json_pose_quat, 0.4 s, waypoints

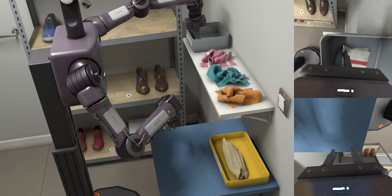R 401 3 94, 9 34 -94, -100 0 -9, 50. L 658 458 352, 9 17 -98, 100 -5 9, 4. Base. Camera 240 -1318 1207, 4 82 -57, 99 -12 -9
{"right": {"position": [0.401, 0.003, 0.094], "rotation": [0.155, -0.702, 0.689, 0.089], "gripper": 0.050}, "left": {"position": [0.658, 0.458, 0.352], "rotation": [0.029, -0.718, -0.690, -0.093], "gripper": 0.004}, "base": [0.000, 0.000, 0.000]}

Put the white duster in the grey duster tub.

{"right": {"rotation": [0.152, -0.702, 0.690, 0.093]}, "left": {"position": [0.656, 0.459, 0.350], "rotation": [0.029, -0.717, -0.691, -0.093], "gripper": 0.000}}
